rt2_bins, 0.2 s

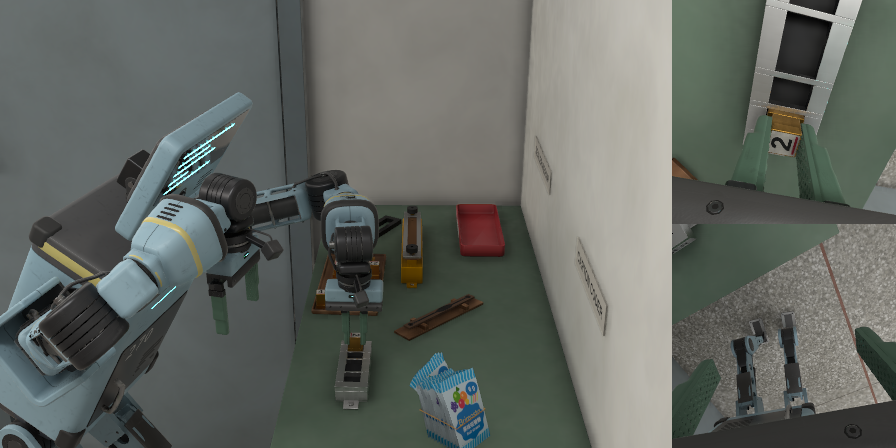R 399 -166 246, 0 0 -100, 0 -100 0, 110. L 520 97 60, 0 0 -100, -97 -24 0, 21. Base. Camera 999 -1322 960, -31 86 -40, 94 33 -3

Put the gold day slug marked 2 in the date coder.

0 128 128 128 128 128 128 0 128 128 124 128 128 128 254 128 128 128
